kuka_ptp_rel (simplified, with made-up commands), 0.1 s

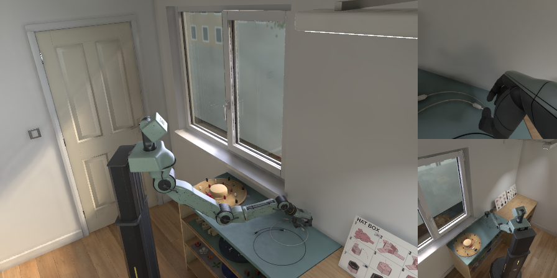R joints -11 42 58 2 -57 -3, 851 170 42, 11 2 -99, 97 22 11, 8, tips 22 37 129, 24 75 131, 8 53 89, -13 48 80. Torso joints 598. Base. Camera 434 -1442 1381, -7 91 -41, 100 5 -6

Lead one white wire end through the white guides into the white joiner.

PTP_REL {A1 -0.11, A2 0.15, A3 -0.79, A4 -0.08, A5 0.65, A6 0.11}
GRIP(8.0)
